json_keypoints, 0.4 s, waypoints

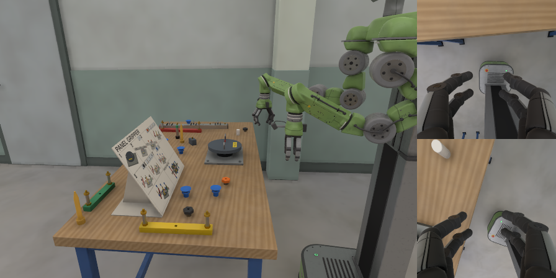R 488 -402 123, 0 0 -100, -90 -43 0, 62, tips 18 -42 147, 18 36 147, -18 36 147, -18 -36 147. L 364 134 137, 0 0 -100, 0 -100 0, 54, tips 18 38 147, 18 -33 147, -18 -33 147, -18 33 147. Base. Camera 486 1205 572, 20 -92 -33, -98 -21 -2
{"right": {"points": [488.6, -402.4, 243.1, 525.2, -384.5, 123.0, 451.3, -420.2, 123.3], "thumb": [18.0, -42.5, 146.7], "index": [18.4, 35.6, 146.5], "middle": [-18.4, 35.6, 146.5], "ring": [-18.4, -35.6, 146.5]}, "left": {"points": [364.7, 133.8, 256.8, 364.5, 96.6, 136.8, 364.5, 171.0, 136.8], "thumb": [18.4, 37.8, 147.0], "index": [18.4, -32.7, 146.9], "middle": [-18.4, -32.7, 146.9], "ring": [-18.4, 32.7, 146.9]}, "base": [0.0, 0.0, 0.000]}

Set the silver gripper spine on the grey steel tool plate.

{"right": {"points": [505.9, -430.9, 238.2, 521.0, -393.4, 118.1, 490.7, -469.2, 118.4], "thumb": [18.2, -39.5, 146.3], "index": [18.4, 38.9, 146.7], "middle": [-18.4, 38.9, 146.7], "ring": [-18.4, -38.9, 146.7]}, "left": {"points": [364.8, 134.0, 257.2, 364.7, 101.0, 137.2, 364.7, 167.2, 137.2], "thumb": [18.4, 31.4, 146.3], "index": [18.4, -30.6, 146.9], "middle": [-18.4, -30.6, 146.9], "ring": [-18.4, 30.6, 146.9]}}
